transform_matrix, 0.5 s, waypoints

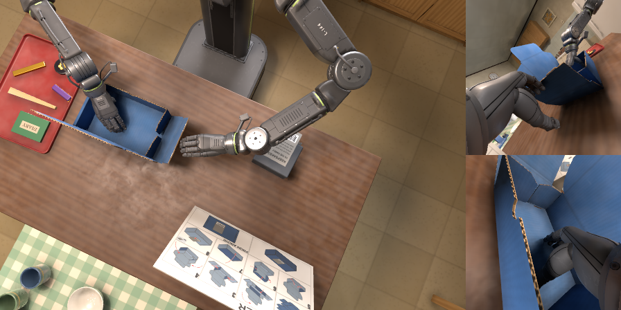R 516 -109 13, 3 2 -100, 70 72 3, 81, tips 13 -11 103, 18 89 104, 3 90 105, -11 90 102, -23 87 86. L 512 179 104, 27 -53 -80, -35 72 -59, 63, tips 13 -2 105, 18 -77 105, 3 -77 105, -11 -78 102, -23 -79 90. Base. Camera 607 341 1047, -12 -5 -99, -41 91 1
right matrix: -0.717 0.697 0.032 0.516 0.697 0.717 0.018 -0.109 -0.010 0.035 -0.999 0.013; gripper: 0.081; thumb: 0.013 -0.011 0.103; index: 0.018 0.089 0.104; middle: 0.003 0.090 0.105; ring: -0.011 0.090 0.102; little: -0.023 0.087 0.086
left matrix: -0.898 -0.351 0.267 0.512 -0.441 0.724 -0.530 0.179 -0.007 -0.594 -0.805 0.104; gripper: 0.063; thumb: 0.013 -0.002 0.105; index: 0.018 -0.077 0.105; middle: 0.003 -0.077 0.105; ring: -0.011 -0.078 0.102; little: -0.023 -0.079 0.090
base: 0.000 0.000 0.000

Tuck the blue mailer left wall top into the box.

right matrix: -0.720 0.694 -0.001 0.515 0.694 0.720 -0.004 -0.110 -0.002 -0.003 -1.000 0.000; thumb: 0.013 -0.010 0.103; index: 0.018 0.089 0.105; middle: 0.004 0.086 0.107; little: -0.024 0.087 0.086
left matrix: -0.976 -0.173 0.135 0.517 -0.220 0.770 -0.599 0.104 0.000 -0.614 -0.790 0.105
